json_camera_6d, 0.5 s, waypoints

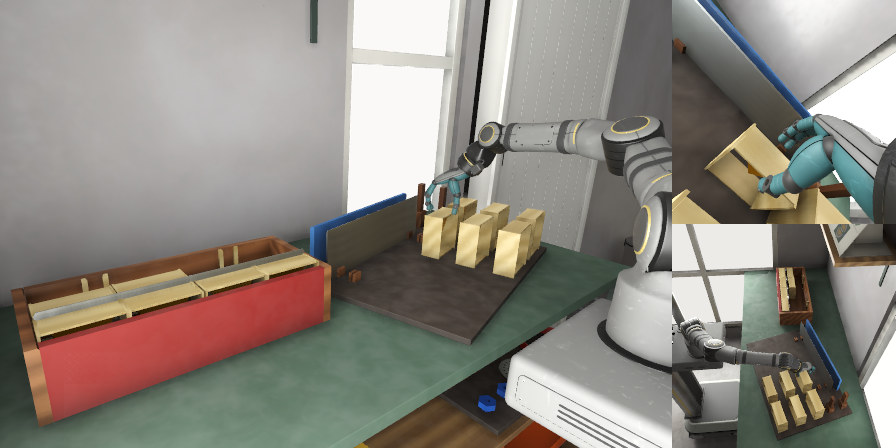R 274 -42 1145, -4 95 31, -81 -21 55, 53, tips 13 7 105, 20 72 106, 6 72 106. Base. Camera 428, 2 -95 -30
{"arm": {"position": [0.274, -0.042, 1.145], "rotation": [-0.584, 0.228, -0.779, -0.811, -0.206, 0.547], "gripper": 0.053, "thumb": [0.013, 0.007, 0.105], "index": [0.020, 0.072, 0.106], "middle": [0.006, 0.072, 0.106]}, "base": [0.000, 0.000, 0.000]}

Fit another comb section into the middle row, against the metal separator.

{"arm": {"position": [0.275, -0.033, 1.148], "rotation": [-0.585, 0.228, -0.778, -0.810, -0.207, 0.548], "gripper": 0.052, "thumb": [0.012, 0.008, 0.105], "index": [0.020, 0.070, 0.106], "middle": [0.006, 0.070, 0.106]}, "base": [0.000, 0.000, 0.000]}
